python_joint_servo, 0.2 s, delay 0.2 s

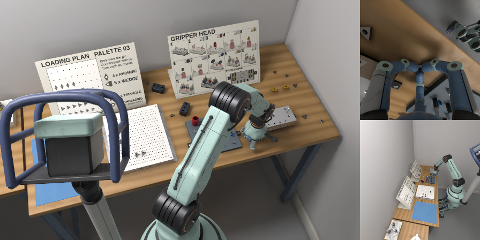R joints 56 42 99 11 35 -156, 269 -436 -3, 0 -1 -100, -2 100 -1, 8, tips 0 -12 132, 11 6 132, -10 6 132. Torso joints 283. Base. Camera -429 115 1409, 53 -17 -83, -31 -95 -1
arm.servo_j([0.977, 0.730, 1.734, 0.188, 0.607, -2.714])
arm.gripper.move(0.008)
arm.move_thumb(0.000, -0.012, 0.132)
arm.move_index(0.011, 0.006, 0.132)
arm.move_middle(-0.010, 0.006, 0.132)
torso.move(0.283)
base.move(0.000, 0.000, 0.000)

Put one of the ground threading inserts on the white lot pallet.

arm.servo_j([0.977, 0.724, 1.735, 0.187, 0.613, -2.713])
arm.gripper.move(0.000)
arm.move_thumb(0.000, -0.010, 0.131)
arm.move_index(0.007, 0.004, 0.130)
arm.move_middle(-0.006, 0.004, 0.130)
